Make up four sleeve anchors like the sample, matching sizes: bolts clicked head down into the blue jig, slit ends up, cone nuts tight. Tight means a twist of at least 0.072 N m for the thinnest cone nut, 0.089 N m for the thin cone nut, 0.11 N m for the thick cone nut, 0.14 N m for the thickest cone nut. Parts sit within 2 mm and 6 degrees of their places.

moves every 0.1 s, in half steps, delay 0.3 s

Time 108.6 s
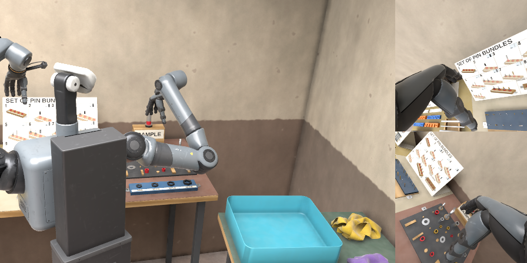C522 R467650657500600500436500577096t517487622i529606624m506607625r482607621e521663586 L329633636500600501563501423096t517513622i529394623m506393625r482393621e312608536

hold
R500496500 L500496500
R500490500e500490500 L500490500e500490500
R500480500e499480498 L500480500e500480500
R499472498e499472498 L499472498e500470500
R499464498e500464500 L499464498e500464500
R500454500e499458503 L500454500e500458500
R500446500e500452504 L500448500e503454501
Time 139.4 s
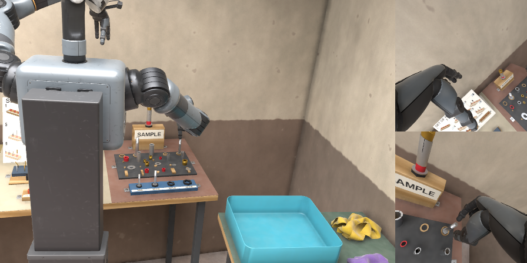C522 R496687702499600499509501600011t516527624i525566625m506544575r487540566e509626588 L408572666501600501513501401096t517513622i529394623m506393625r482393621e340547591

hold
hold
hold
R500520500
R500536500500498500500
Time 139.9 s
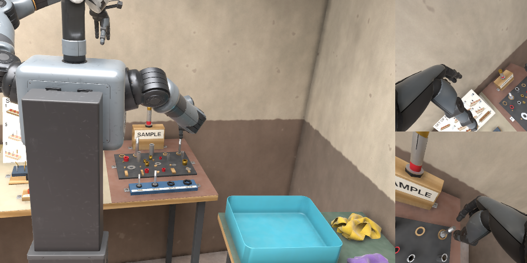C522 R496688704500600500509500600011t516527624i525566625m506544575r487540566e506625592 L408571666501600501513501401096t517513622i529394623m506393625r482393621e341547591

R498536499
R500526500
R500516500
hold
hold
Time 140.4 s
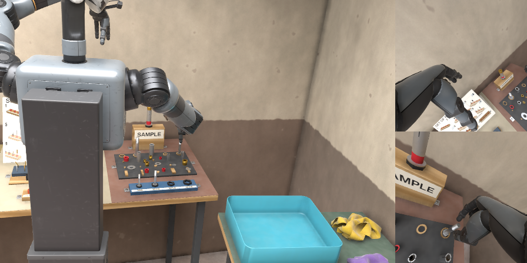C522 R496694704500600500508500600011t516527624i525566625m506544575r487540566e503626592 L408571666501600501513501401096t517513622i529394623m506393625r482393621e341547591

hold
Rt500505500i499495500
hold
Rt500505500i499495500
Rt500505500i499495500
Rt500504500i499495500
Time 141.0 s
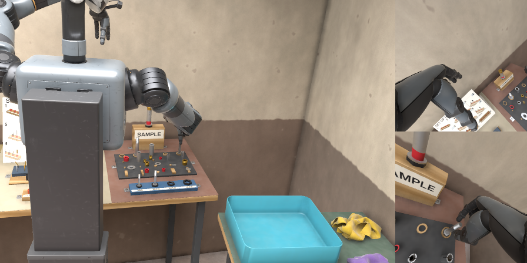C522 R496696704500600500508500600008t517529624i525563625m506544575r487540566e502626593 L408571666501600501513501401096t517513622i529394623m506393625r482393621e341547591

Rt500505500i499494500
Rt501502499i500497499
Rt501506498i500494497m500500498r500500499
Rt501510497i499491496m500500497r500500497
hold
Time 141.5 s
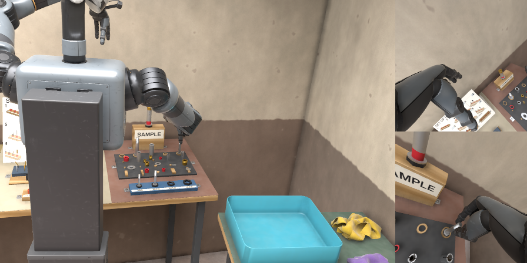C522 R496695704500600500508500600000t516534624i524558626m506544575r487540566e502626593 L408571666501600501513501401096t517513622i529394623m506393625r482393621e340547591

R498492499m500500497r500500497
R498478499t503509498i499491497m500500497r500500497
R500458493m500500497
R500438483m500500497r500500497e545490479
R500434460e561492461
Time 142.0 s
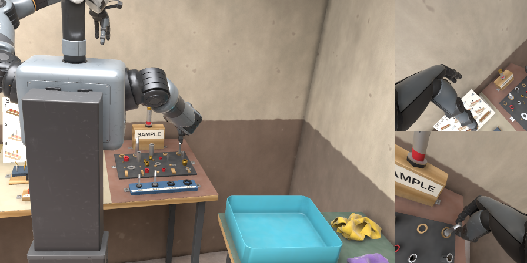C522 R496695704500600500508500600000t515536623i524557625m506544571r487541563e502626593 L408571666501600501513501401096t517513622i529394623m506393625r482393621e340547591

R497442433t503508497m500500497r500500497e570498442
R495458412
R494474401m500500497r500501498
R493490398
R494500396
